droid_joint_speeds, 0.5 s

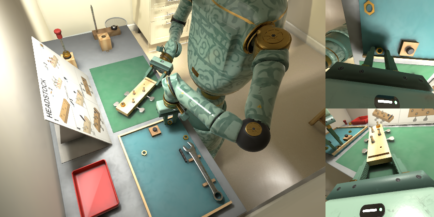R joints -5 37 -47 133 -16 -43 -125, 354 -64 25, 79 51 -34, 54 -84 0, 63. L joints 75 48 -88 123 104 -105 10, 376 184 29, 0 1 -100, 99 -14 0, 28. Torso joints 348. Base. Camera 642 603 751, -29 -54 -79, -90 42 5

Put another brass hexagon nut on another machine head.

[0.00, 0.00, 0.00, 0.00, 0.00, 0.00, 0.00, 0.52, -0.01, 0.00, 0.00, -0.01, -0.01, 0.01, -0.02, 1.00, 0.000, 0.000, 0.000, 0.000]
